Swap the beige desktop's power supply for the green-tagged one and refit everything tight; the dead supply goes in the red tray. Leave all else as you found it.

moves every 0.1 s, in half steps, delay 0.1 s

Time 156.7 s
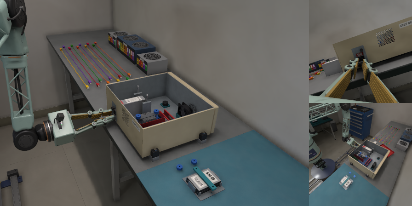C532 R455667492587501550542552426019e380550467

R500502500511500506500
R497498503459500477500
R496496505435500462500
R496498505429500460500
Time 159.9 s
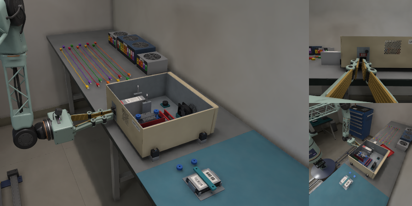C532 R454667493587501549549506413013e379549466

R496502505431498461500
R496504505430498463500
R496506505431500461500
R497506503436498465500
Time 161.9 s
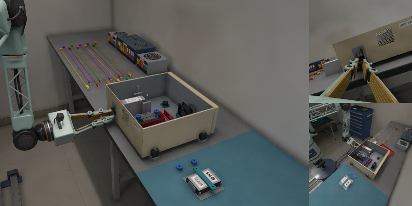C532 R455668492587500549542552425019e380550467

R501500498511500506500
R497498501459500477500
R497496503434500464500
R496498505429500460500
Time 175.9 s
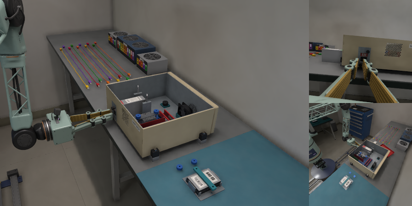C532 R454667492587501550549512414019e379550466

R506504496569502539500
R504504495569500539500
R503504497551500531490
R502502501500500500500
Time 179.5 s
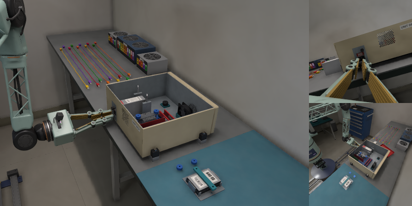C532 R454667492587500549546535418013e379550466

R496500505429498460500
R494502504431498461500
R492502504431498461500
R492504504431500461500
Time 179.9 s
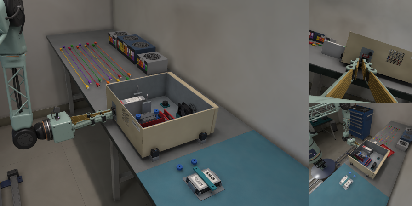C532 R454667493587501549548476416013e379549466

R494504504429500460500
R494504504437500463500
R495502502463498478500
R497502501487498493500
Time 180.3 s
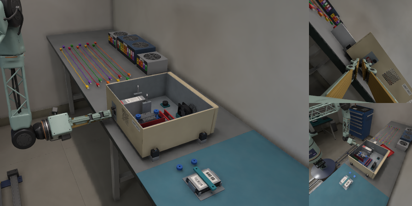C532 R452668494587500549533426441013e377550466

hold
hold
R492500497
R486500497502500501500
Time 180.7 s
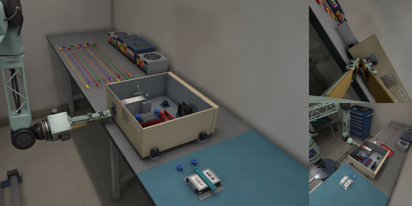C532 R452668494587501550531422446013e377550466

R483502505514502507500
R489504513528502516500
R488506521542500525500
R488506523554500532500
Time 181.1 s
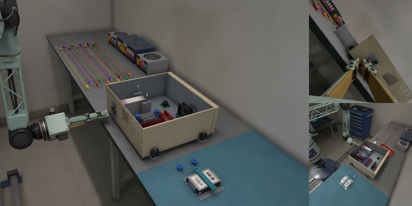C532 R449668495587500549535430438013e374551466

R487506525562500535500
R488504523562500535500
R488504523554498532500
R489506519544498526500
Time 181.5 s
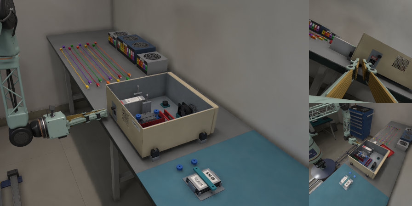C532 R447670500588500548546474415013e372552466

R492514516528498516500
R496520511513500507500
R500518506504500501500
R501512503
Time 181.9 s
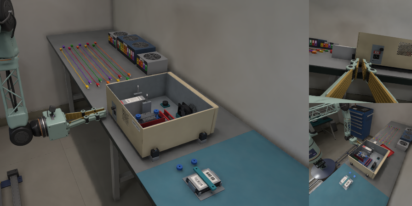C532 R445672504588500548548500412013e370555466

R502506501499498502500
R500504500
hold
hold
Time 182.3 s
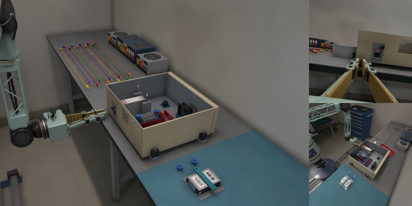C532 R445674504587500549549501413013e371556467

R500500500
hold
hold
hold
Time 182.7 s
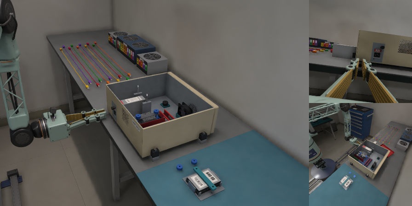C532 R445674504587500549549500413013e371556466

R500500500500500500512
hold
hold
hold
hold
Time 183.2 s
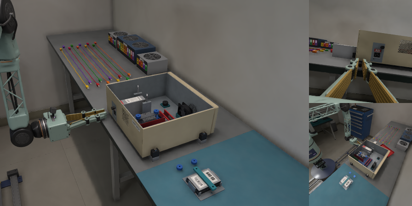C532 R445674504587500549549500413022e371556466

hold
R498496499
R493486495
R490476492502500501500
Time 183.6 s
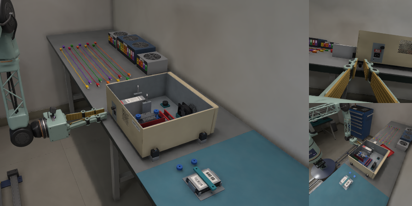C532 R445673504587500549549500413025e371555466

R494472487507500505500
R502474484519502511500
R507480481539502522500
R509484482555502530500
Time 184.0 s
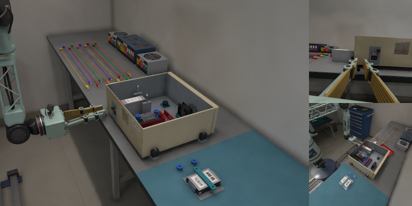C532 R444668501587501549549513413025e369550465

R510486484566502536500
R510490484568502537500
R510490484570502537500
R509490486570500537500
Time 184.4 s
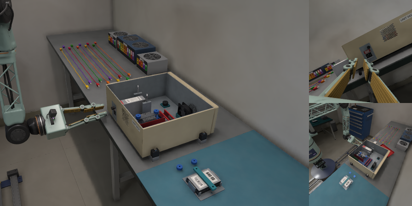C532 R446665497587501549538563432025e371547465

R509490486570500537500
R509490486569502539500
R507488486569502539500
R508488484567502538500
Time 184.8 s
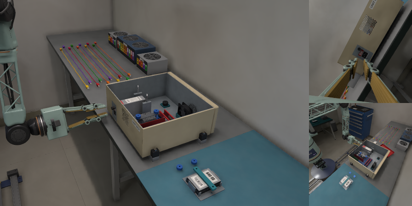C532 R448663495587500549514596475025e372545465

R509490486567502538500
R509490486570502537500
R509490486570502537500
R510490484569500539500
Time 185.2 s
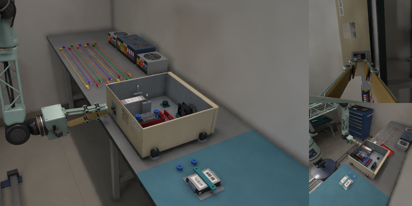C532 R449660491587500549485595526025e374543464

R510488484569500539500
R510488484567502538500
R510488484566502536500
R510486482555502530500
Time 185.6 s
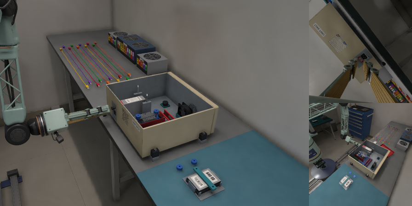C532 R451658488587501549461563568025e376541464

R510488484538500520500
R507490487519500511500
R504496495
R501498498
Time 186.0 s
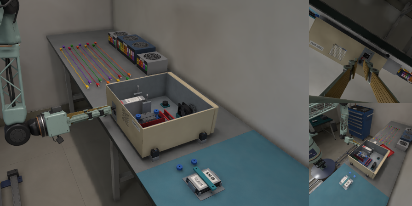C532 R453656485587501549454539580025e378539463

R500500500501502498500
hold
hold
R511500506500500500496
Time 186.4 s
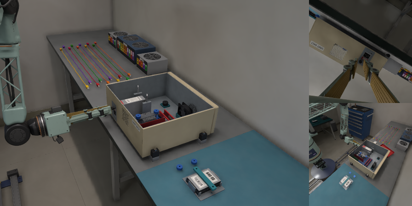C532 R453655485587500549455539581025e377539463

R519498513
R523498514
R519498511
hold
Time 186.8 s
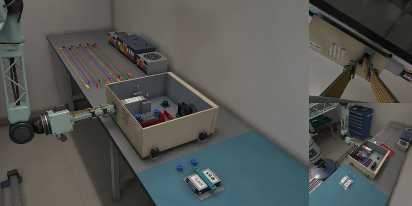C532 R457655487588500548455539581025e381538464

R504502501495498496500
R498500499470498483488
R500500500443500469500
R499500502431500461500
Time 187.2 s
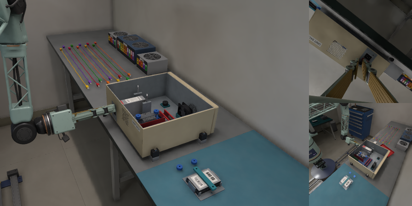C532 R458655487587500549459554573014e383539464

R500500500430500458500
R500500500431500461500
R500500500429500460500
R500500500429500460500
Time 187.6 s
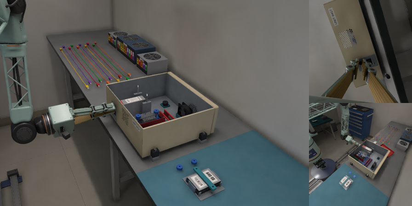C532 R458655488587500549481592534013e383538464

R500500500431500461500
R500500500431500461500
R500500500429500460500
R500500500429500460500
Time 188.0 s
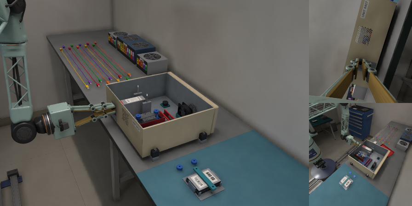C532 R458655488587500549510598482013e383538464

R500500500431500461500
R500500500431500461500
R500500500431500461500
R500500500431500461500
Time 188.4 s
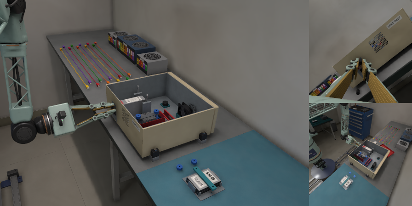C532 R458655488587500549536569436013e383538464

R500500500429500460500
R500500500429500460500
R500500500431500461500
R500500500431500461500
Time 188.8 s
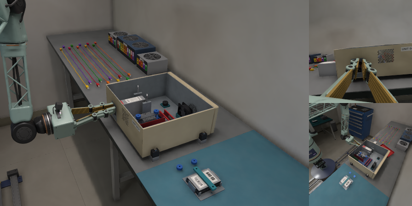C532 R458655488587500549548515414013e383538464

R500500500429500460500
R500500500429500460500
R500500500431500461500
R500500500431500461500
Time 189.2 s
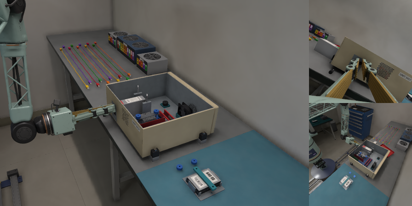C532 R458655488587500549544456422013e383538464

R500500500431500461500
R500500500429500460500
R500500500429500460500
R500500500431500461500
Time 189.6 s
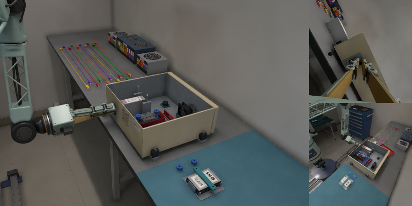C532 R458655488587500549524413458013e383538464

R500500500431500461500
R500500500429500460500
R500500500431500461500
R500500500431500461500
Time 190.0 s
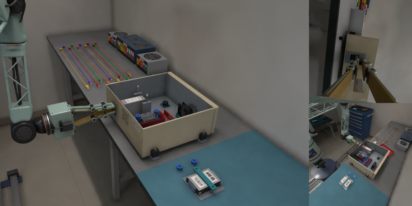C532 R458655488587500549495400509013e383538464

R500500500431500461500
R500500500429500460500
R500500500429500460500
R500500500429500460500
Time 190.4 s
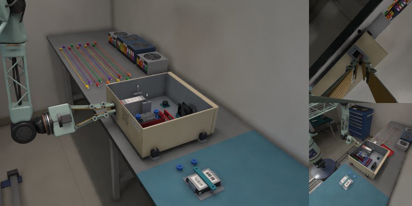C532 R458655488587500549469424556013e383538464

R500500500431500461500
R500500500431500461500
R500500500431500461500
R500500500433500462500
